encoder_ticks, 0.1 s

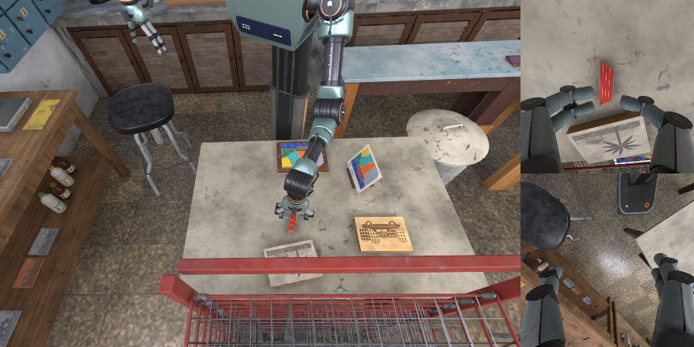R joints 3 124 127 -60 72 122, 367 -364 425, 0 0 -100, 0 100 0, 126, tips 0 -75 146, 12 74 147, -12 74 147. L joints 26 17 67 16 -94 -76, 549 378 60, 0 0 -100, -36 93 0, 32, tips 0 25 129, 12 -24 130, -12 -24 131. Torso joints 932. Base. Camera 945 533 968, -45 -33 -83, -53 84 -5
2077,3461,3497,1364,2869,3434,126,0,-75,146,12,74,147,-12,74,147,2348,2247,2809,2228,978,1188,32,0,25,129,12,-24,130,-12,-24,131,932,0,0,2048

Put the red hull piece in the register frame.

2076,3462,3497,1365,2868,3433,126,0,-75,146,12,74,147,-12,74,147,2351,2244,2797,2224,989,1187,31,0,25,129,12,-24,130,-12,-24,130,932,0,0,2048
